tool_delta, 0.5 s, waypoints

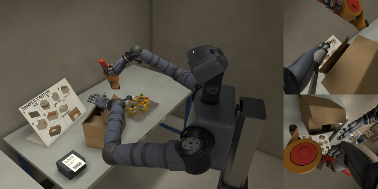R -225 662 1327, -87 26 42, -19 62 -76, 16, tips 15 29 125, 28 60 125, 4 60 125, -13 58 122, -27 57 109. L -251 825 1134, -31 89 32, 63 45 -64, 29, tips 56 -104 74, 27 -144 97, 4 -153 102, -17 -145 98, -40 -122 86. Base. Camera 1088, -1 54 84, 100 2 0

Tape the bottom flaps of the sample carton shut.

R502502500501501499485t500537483i492477489m501493497r501494498l500499500 L500501499500500500501i500500500m500500500r500501501l500500500 B500500500
